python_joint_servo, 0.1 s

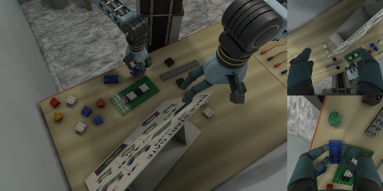R joints -35 19 -35 124 -7 -85 -12, 170 -117 44, 0 0 -100, 63 77 0, 25, tips 19 -20 130, 19 21 131, -19 21 131, -19 -20 130. L joints 74 24 -71 96 -103 103 -23, 462 61 331, 0 0 -100, -2 -100 0, 112, tips 19 66 131, 19 -66 131, -19 -66 131, -19 66 131. Torso joints 842. Base. Camera 715 -125 792, -48 3 -88, 6 100 0
right.servo_j([-0.613, 0.323, -0.606, 2.156, -0.116, -1.481, -0.204])
right.gripper.move(0.025)
right.move_thumb(0.019, -0.020, 0.130)
right.move_index(0.019, 0.021, 0.131)
right.move_middle(-0.019, 0.021, 0.131)
right.move_ring(-0.019, -0.020, 0.130)
left.servo_j([1.295, 0.428, -1.241, 1.679, -1.802, 1.806, -0.404])
left.gripper.move(0.112)
left.move_thumb(0.019, 0.066, 0.131)
left.move_index(0.019, -0.066, 0.131)
left.move_middle(-0.019, -0.066, 0.131)
left.move_ring(-0.019, 0.066, 0.131)
torso.move(0.842)
base.move(0.000, 0.000, 0.000)

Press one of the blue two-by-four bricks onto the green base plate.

right.servo_j([-0.432, 0.373, -0.726, 2.116, -0.032, -1.553, -0.502])
right.gripper.move(0.010)
right.move_thumb(0.019, 0.004, 0.119)
right.move_index(0.019, -0.016, 0.109)
right.move_middle(-0.019, -0.017, 0.109)
right.move_ring(-0.019, 0.016, 0.110)
left.servo_j([1.295, 0.428, -1.241, 1.680, -1.802, 1.806, -0.403])
